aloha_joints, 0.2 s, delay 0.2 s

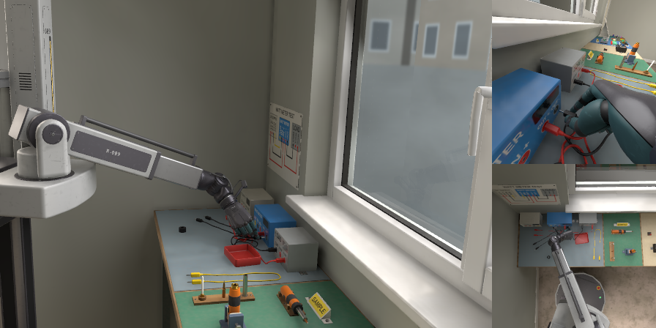R joints -43 68 163 -52 -65 144, 636 354 38, 49 20 -85, 38 -92 1, 0, tips 18 41 122, 16 64 122, 7 33 71, -8 29 64, -17 31 57. Torso joints 690. Base. Camera 767 -1365 678, -10 97 -22, 99 11 4
[-0.758, 1.191, 0.163, -0.910, -1.140, 2.508, 0.00, 0.018, 0.041, 0.122, 0.016, 0.064, 0.122, 0.007, 0.033, 0.071, -0.008, 0.029, 0.064, -0.017, 0.031, 0.057, 0.690, 0.000, 0.000, 0.000]

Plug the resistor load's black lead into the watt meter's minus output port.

[-0.753, 1.188, 0.165, -0.928, -1.114, 2.512, 0.00, 0.018, 0.050, 0.119, 0.016, 0.056, 0.121, 0.007, 0.033, 0.071, -0.008, 0.029, 0.063, -0.017, 0.031, 0.058, 0.690, 0.000, 0.000, 0.000]
